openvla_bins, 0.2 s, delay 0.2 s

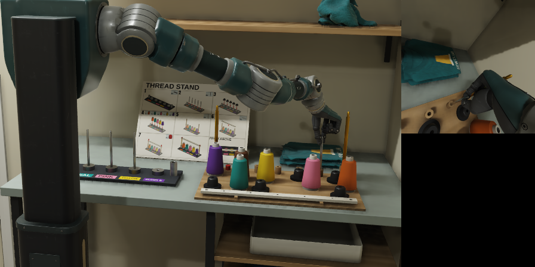R 405 21 1758, 2 95 31, 81 -20 56, 0, tips 15 33 125, 17 50 125, 6 44 70, -10 41 62, -21 40 56. Base. Camera 602, 2 -97 -26

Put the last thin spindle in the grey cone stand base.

127 117 125 128 128 128 0 128 128 128 128 128 128 128 128 126 128 128 126 128 127 127 128 128 128
